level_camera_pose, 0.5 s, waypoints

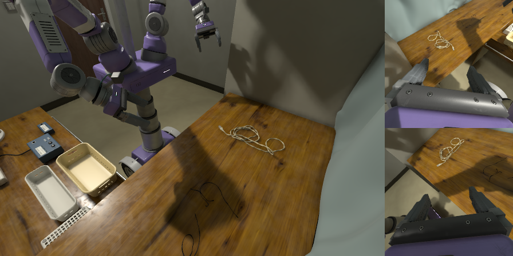R -165 354 476, 71 65 25, 23 11 -97, 94. L 90 277 951, 22 59 -78, -97 23 -9, 94. Camera 579, 0 66 75, 100 0 0
R459589369571565525523511403094 L522569488522559422403523491094

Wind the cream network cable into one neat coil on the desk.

R460590372568567529533507406094
